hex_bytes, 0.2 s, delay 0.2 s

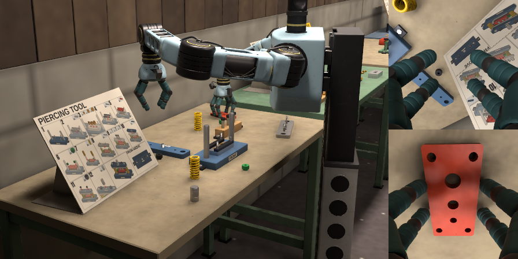R 127 645 2302, 0 100 -1, 77 0 63, 54, tips 19 -35 131, 19 35 131, -19 36 132, -19 -36 132. L -133 419 1602, 1 100 0, -95 0 -31, 34, tips 19 25 131, 19 -25 131, -19 -25 131, -19 25 131. Base. Camera 665, 0 30 95, 100 1 0

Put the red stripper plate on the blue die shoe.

800800800800800800AEA8008827EF80074D7D980074D7E28008B57E2800800800800800800B12800800800800800800800800800800800800800800800
